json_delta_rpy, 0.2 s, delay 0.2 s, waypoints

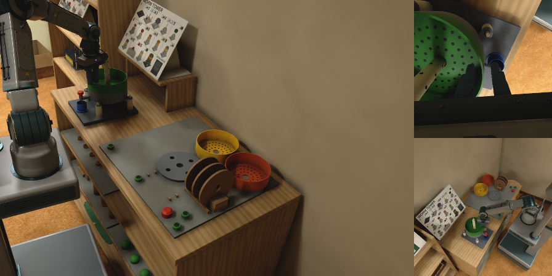R 358 387 181, 1 1 -100, -87 -49 -1, 24. Camera 21 -1099 942, 45 69 -57, 87 -48 11

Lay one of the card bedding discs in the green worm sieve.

{"arm": {"position": {"x": 44.5, "y": -128.9, "z": 23.0}, "rotation": {"roll": 0.2, "pitch": -0.1, "yaw": 14.1}}}
